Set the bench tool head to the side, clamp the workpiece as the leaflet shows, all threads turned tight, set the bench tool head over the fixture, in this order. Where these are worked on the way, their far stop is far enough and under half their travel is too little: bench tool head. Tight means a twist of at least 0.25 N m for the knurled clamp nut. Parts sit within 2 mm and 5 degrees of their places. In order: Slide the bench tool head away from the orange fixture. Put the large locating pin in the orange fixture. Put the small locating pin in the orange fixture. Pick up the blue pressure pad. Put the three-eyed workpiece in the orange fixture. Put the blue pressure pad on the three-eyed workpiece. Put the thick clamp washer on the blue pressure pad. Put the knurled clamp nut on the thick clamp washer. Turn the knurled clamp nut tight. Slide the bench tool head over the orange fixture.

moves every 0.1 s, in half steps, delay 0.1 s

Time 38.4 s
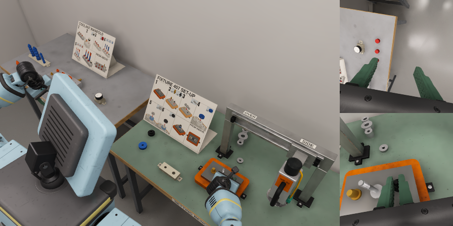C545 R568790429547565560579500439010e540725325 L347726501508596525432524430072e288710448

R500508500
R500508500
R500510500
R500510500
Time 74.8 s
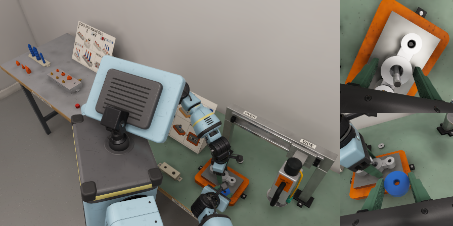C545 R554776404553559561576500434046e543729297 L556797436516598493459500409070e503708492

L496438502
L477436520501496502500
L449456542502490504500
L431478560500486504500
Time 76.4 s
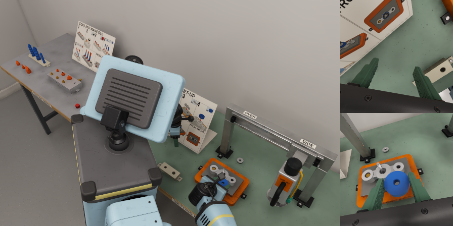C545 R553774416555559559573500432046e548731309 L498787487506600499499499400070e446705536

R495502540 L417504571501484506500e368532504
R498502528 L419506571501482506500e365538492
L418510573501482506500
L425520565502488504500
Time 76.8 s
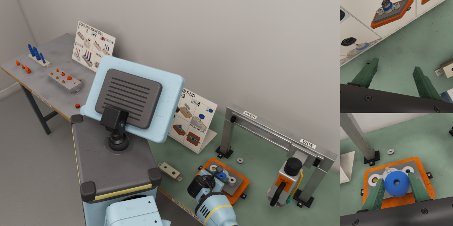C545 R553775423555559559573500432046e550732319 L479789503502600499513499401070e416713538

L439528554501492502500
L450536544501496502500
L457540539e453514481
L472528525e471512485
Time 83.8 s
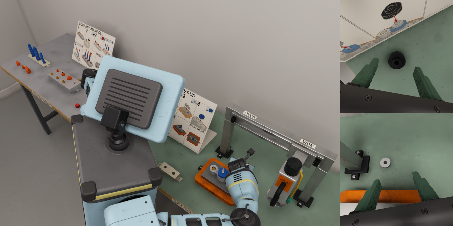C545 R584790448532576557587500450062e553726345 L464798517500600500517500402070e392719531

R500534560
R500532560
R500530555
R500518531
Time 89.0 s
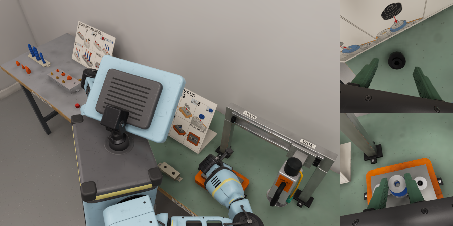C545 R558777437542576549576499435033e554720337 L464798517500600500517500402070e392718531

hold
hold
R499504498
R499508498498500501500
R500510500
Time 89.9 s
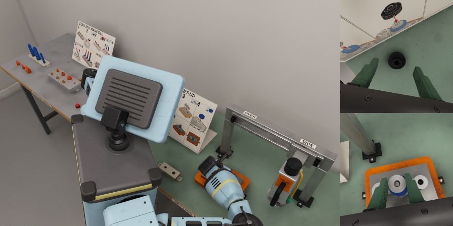C545 R558780437542576549576499435033e554722337 L464798517500600500517500402070e392718531

R498510501
R500510500
R500510500
R500512500
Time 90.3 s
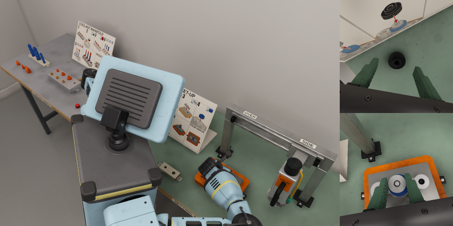C545 R558782437542576549576499435033e554723338 L464798517500600500517500402070e392718531

R500512500
R499510498
R499508498
R500510500
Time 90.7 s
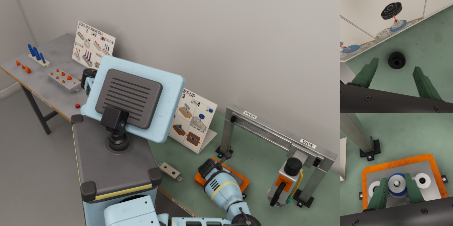C545 R558784437542576549576499435033e554725338 L464798517500600500517500402070e392718531

R500510500
R500508500
hold
R500500500500500500500
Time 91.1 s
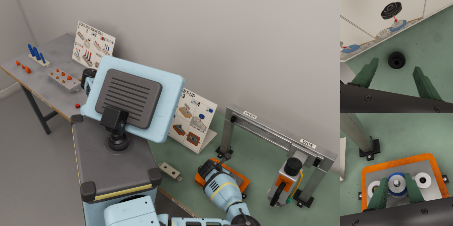C545 R558785437543576550576500435033e554726338 L464798516500600500517500402070e392718531

hold
hold
hold
hold
hold
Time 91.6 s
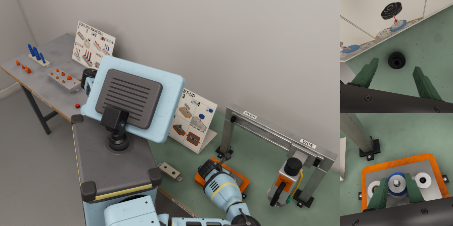C545 R558785437543576550576500435033e554726338 L464798517500600500517500402070e392719531

L496520497500500500488
L494542496
L496542495
L497534499
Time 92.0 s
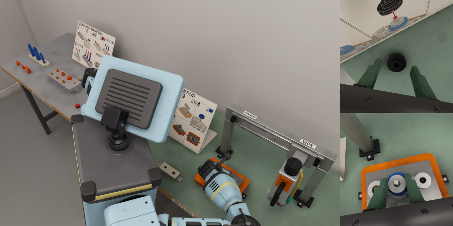C545 R558785437543576550576500435033e554726338 L463804516500600500517500402058e393718531

L500530500
L500528500e523494511
L500516500
hold
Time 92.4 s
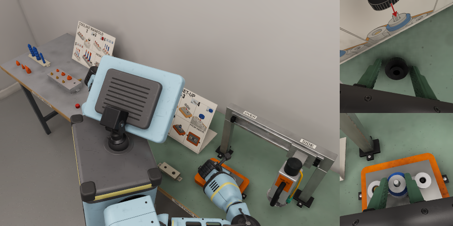C545 R558785437543576550576499435033e553726338 L463810516500600500517500402058e397717533

hold
L500500500
R500500500498500501523 L500500500500500500460
L500500500500500500460
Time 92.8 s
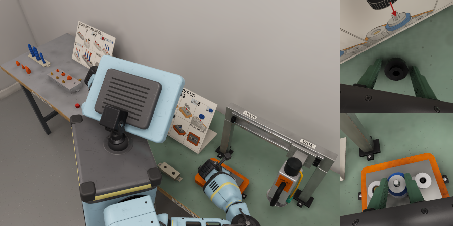C545 R558785437543576550576500435033e553726338 L463810516500600500517500402058e398717533

L500500500500500500460
L500500500500500500460
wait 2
R498496496
R490472478
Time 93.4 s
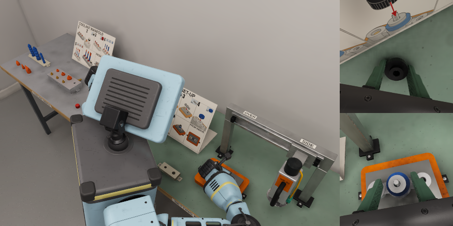C545 R558785437542576549576499435056e553725338 L463810516500600500517500402041e398717533

R484446457502502499500 L500496500
R496442433506506495500 L500472500
R514454413509510491500 L500444500
R524460404509512491500 L503418496500498500500
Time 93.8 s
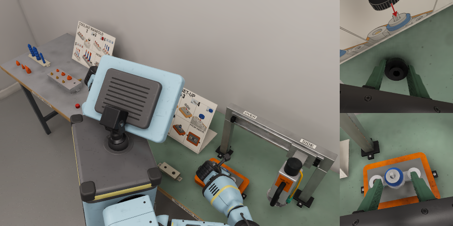C545 R556776428545574550575499434056e554721328 L463808516500600500517500402041e396717533

R527462405509512491500 L508406489
R528460406511512490500 L533420468501498502500
R530458410509512491500 L561444443499498503500
R536452414507512492500 L580464426499498503500
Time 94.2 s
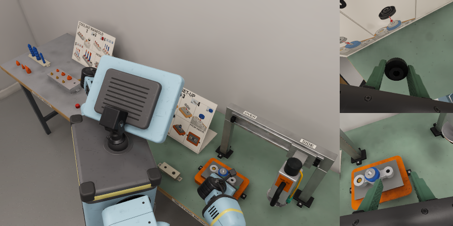C545 R561767407555566551569500427056e548718305 L466790513501600500519500402041e394716531

R539444419505510493500 L588478420500498500500
R540438427501508497500 L589484417
R541432433500506500500 L587484418499498498500
R545428438500504500500 L587482418500496500500e648484493
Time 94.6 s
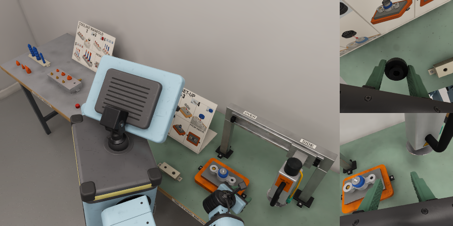C545 R569755389561562549563499422056e537713285 L485784496500600500520500402041e423714539

R545428438500504500500 L587482418e643480479
R546426440500506500500 L587484418499498498500e635484466
R542432444 L588484415e626488457
R525458465 L587482418500498500500e619490447
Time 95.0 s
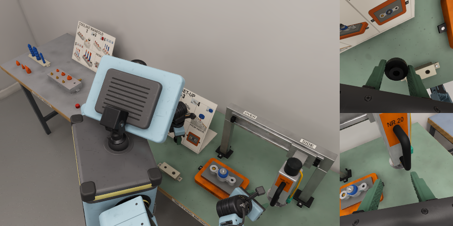C545 R579738375563562547560500420056e526707274 L504780477500600500523501403041e455710534

R508484489500502500500 L587480418500498500500e610490438
L587484418499498498500e598492432
L587484418499498498500e591494427
L587482418499498498500e583494420
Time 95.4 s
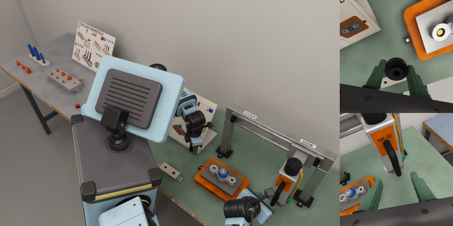C545 R582733371564562546559500419056e524707272 L523777459499600500524501403041e480708520

L584486421500498500500
L575496430
L562510441
R500500500 L552518452
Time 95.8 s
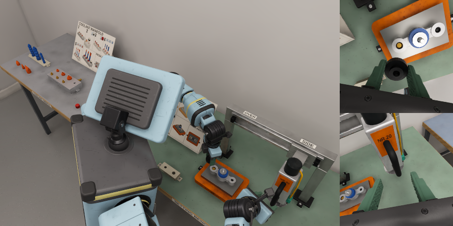C545 R582733370564562546559500419056e524707272 L542774441499600500526501403041e497708502

L542520464499500498500
L524514482
L509506496
L501500502
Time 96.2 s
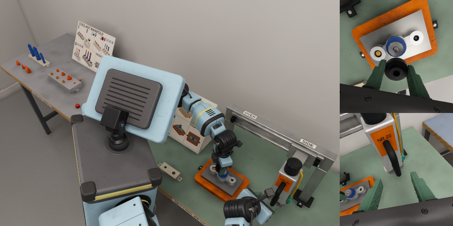C545 R582733370564562546559500419056e524707272 L551778433499600500526500403041e503711492

hold
hold
hold
R500502500
R500502500
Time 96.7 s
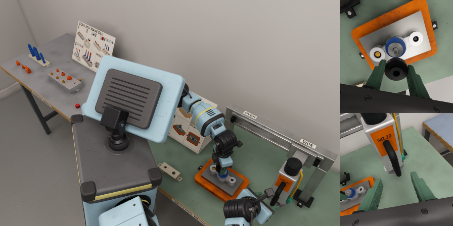C545 R582733370564562546559500419056e523707272 L551778433500600500526500403041e503711492

hold
hold
L510502506
L520504513
L525506515
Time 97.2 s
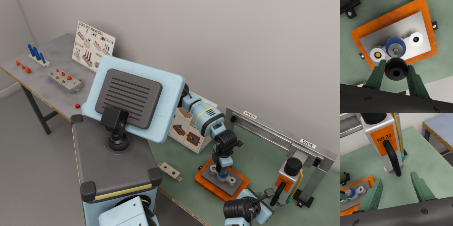C545 R582733370564562546559500419056e523707272 L552778434500600500526500403041e503711492

L522506514
L512504507
hold
L500498500
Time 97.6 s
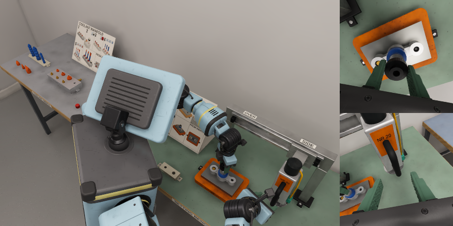C545 R582733370564562546559500419056e524707272 L556779436500600500525500403041e503713491

hold
hold
L500504500
L500508500
L500510500
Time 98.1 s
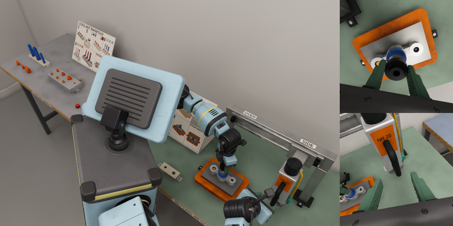C545 R582733370564562546559500419056e523707272 L556780436500600500526500403041e503713491

L500510500
L500510500
L500510500
L500510500
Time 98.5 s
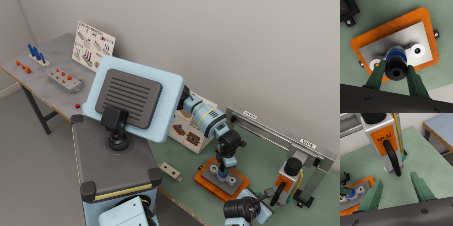C545 R582733370564562546559500419056e523707272 L556782436500600500526500403041e503714491

L500510500
L500510500
L501508502
L501510502
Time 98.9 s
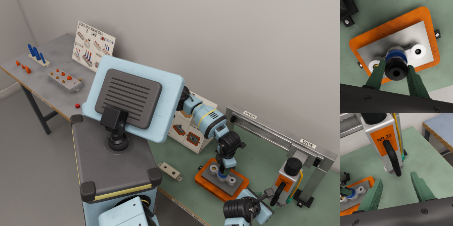C545 R582733370564562546559500419056e523707272 L556784436500600500525500403041e503715490

hold
L503500501
L501500502
hold
hold
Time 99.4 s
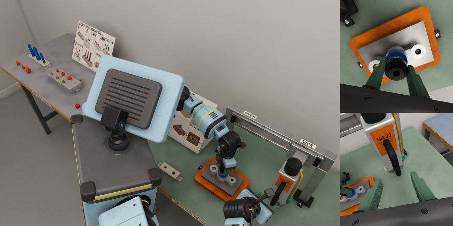C545 R582733370564562546559500419056e524707272 L556784436500600500526500403041e503715490

hold
hold
L501502502500544500504
L501502502500590500500
L501504502500604500500
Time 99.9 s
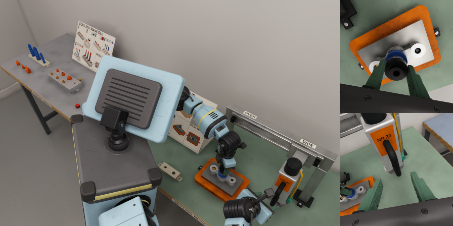C545 R582733370564562546559500419056e523707272 L556784436500600500512500401041e503715490

L501504502498606501500
L501504502498606501500
L501504502497606499500
L501504502497608499500
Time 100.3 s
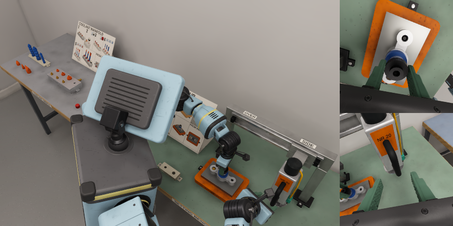C545 R582733370564562546559500419056e523707272 L556784436499600500438500422041e503716490

L501504502500608500500
L499504503500606500500
L499504503500606500500
L499504503500606500500e500496500
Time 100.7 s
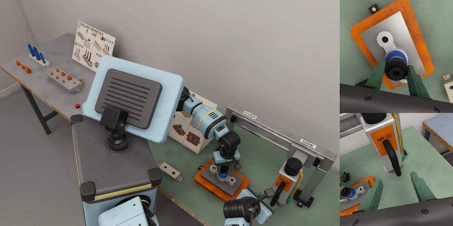C545 R582733370564562546559500419056e523707272 L556784436500600500400500491041e503716491

L499504503500606500500
L499504503500608500500
L499504503499608498500
L501504502499606498500
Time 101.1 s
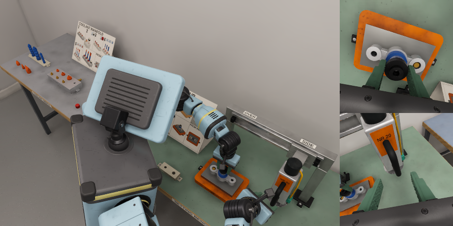C545 R582733370564562546559500419056e523707272 L556784436499600500425499566041e503716490

L501502502500606500500
L502502504500606500500
L502502504498606501500
L502502504498606501500
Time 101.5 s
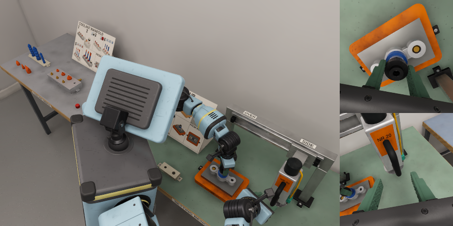C545 R582733370564562546559500419056e523707272 L556784436500600500496500600041e503716491

L502502504500598500500
L502502504500560500500
L502502504500522500500
hold
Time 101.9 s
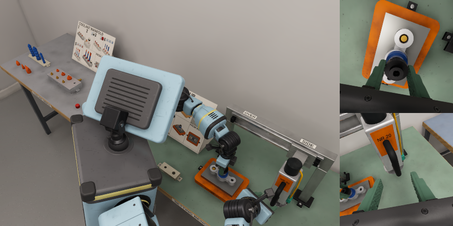C545 R582733370564562546559500419056e523707272 L556784436499600500558500582041e503717490

hold
L500500500
hold
hold
hold
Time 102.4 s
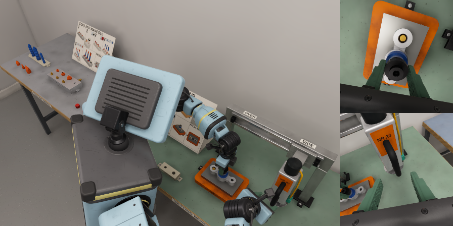C545 R582733370564562546559500419056e524707272 L556784436499600500560500580041e503717490

L501500502500500500512
hold
hold
hold
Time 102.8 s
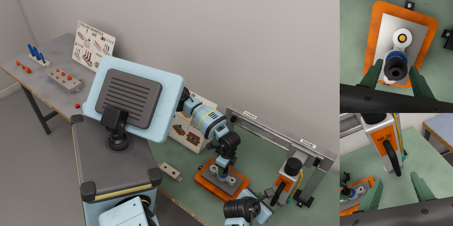C545 R582733370564562546559500419056e523707272 L556784436499600500560500580053e503717491

L499500498500496500500
L500502500500462500500
L500504500500420500500
L501502502500398500500
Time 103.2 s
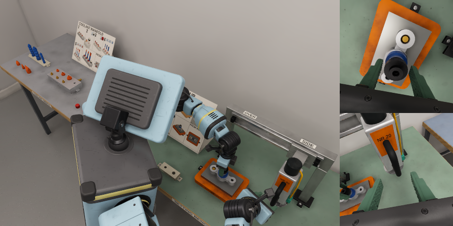C545 R582733370564562546559500419056e523707272 L556785436499600500542500591053e503717491

L500500500500394500500
L500500500500392500500
L500500500500392500500
L500500500500392500500
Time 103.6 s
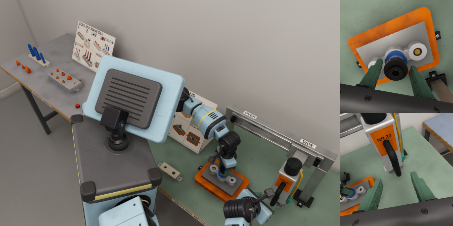C545 R582733370564562546559500419056e523707272 L556785437500600500462500593053e503717491

L500500500500394500500
L500500500501394502500
L500500500501392502500
L499500498500392500500e500494500
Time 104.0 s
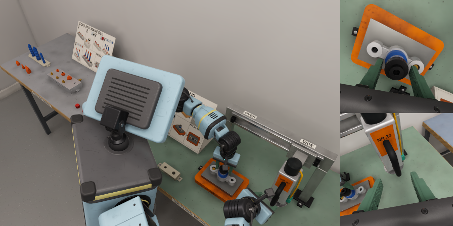C545 R582733370564562546559500419056e523707272 L556785437499600500406499535053e503718491

L500500500500392500500
L500500500500394500500
L500502500500394500500
L500500500502392499500
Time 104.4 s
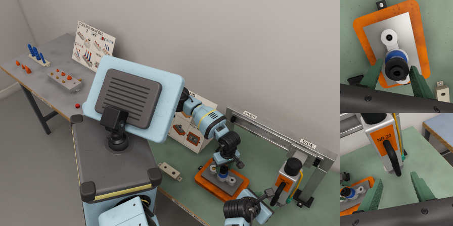C545 R582733370564562546559500419056e523707272 L556785436499600499410499456053e503717491

L500498500503392501500
L499498498501394502500
L500500500500394500500
L500502500500392500500
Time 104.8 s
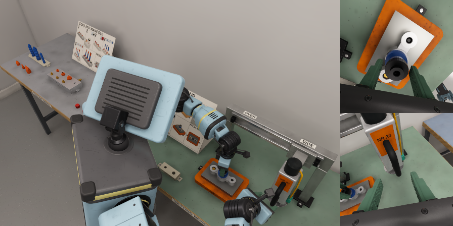C545 R582733370564562546559500419056e523707272 L556784436499600500472500404053e503718491

L500500500500392500500
L500500500500394500500
L500500500501394502500e502494499
L502500499501392502500
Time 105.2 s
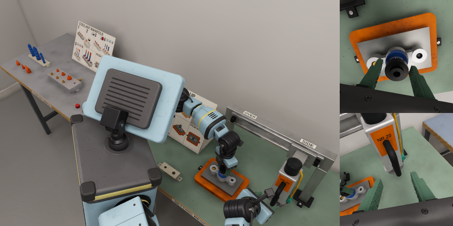C545 R582733370564562546559500419056e523707272 L556785436500600499551500414053e503718491

L502498499502392499500
L500498500502394499500
L500500500501394502500
L500502500501392502500
